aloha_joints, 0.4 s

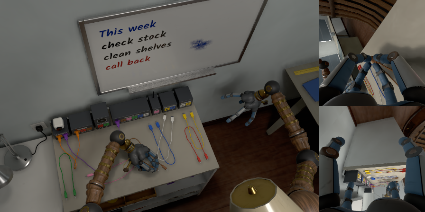R joints 61 57 -68 78 81 -91 -115, 744 -404 94, 9 49 -86, -59 73 36, 195, tips 0 -110 179, 109 0 179, 0 109 179, -109 0 179. L joints 53 61 -94 85 112 -94 -56, 555 166 54, -55 -56 -62, -20 81 -56, 15, tips 0 20 178, 15 0 176, 0 -15 176, -19 -2 178. Torso joints 296. Base. Camera 67 357 1755, 44 -17 -88, -29 -96 4
[0.924, 1.060, -1.636, 1.483, 1.951, -1.640, -0.980, 0.08, 0.000, 0.020, 0.178, 0.015, 0.000, 0.176, 0.000, -0.015, 0.176, -0.019, -0.002, 0.178, 1.056, 1.001, -1.180, 1.354, 1.418, -1.595, -2.008, 1.00, 0.000, -0.110, 0.179, 0.109, 0.000, 0.179, 0.000, 0.109, 0.179, -0.109, 0.000, 0.179, 0.296, 0.000, 0.000, 0.000]

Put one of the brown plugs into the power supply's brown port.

[0.930, 1.066, -1.635, 1.495, 1.961, -1.632, -0.963, 0.05, 0.000, 0.015, 0.176, 0.013, 0.000, 0.175, 0.000, -0.013, 0.175, -0.013, 0.003, 0.175, 1.057, 0.999, -1.181, 1.353, 1.417, -1.594, -2.010, 1.00, 0.000, -0.110, 0.179, 0.109, 0.000, 0.179, 0.000, 0.109, 0.179, -0.109, 0.000, 0.179, 0.298, 0.000, 0.000, 0.000]
